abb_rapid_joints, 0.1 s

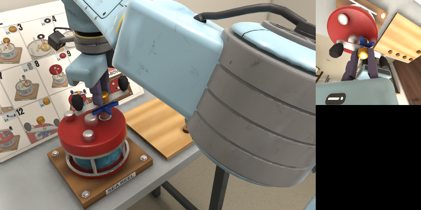R joints -73 69 -91 84 32 113 94, 534 317 168, 0 0 -100, 59 -81 0, 23. Torso joints 474. Camera 137 515 449, 62 -52 -59, -65 -76 -1
MoveAbsJ [-72.6,69.0,-90.7,84.1,31.8,113.3,94.4], vmax, fine, tool0;
g_MoveTo 22.8;
Set_torso [473.7];

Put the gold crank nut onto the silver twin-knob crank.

MoveAbsJ [-73.0,73.4,-96.8,85.5,32.3,120.9,115.0], vmax, fine, tool0;
g_MoveTo 0.0;
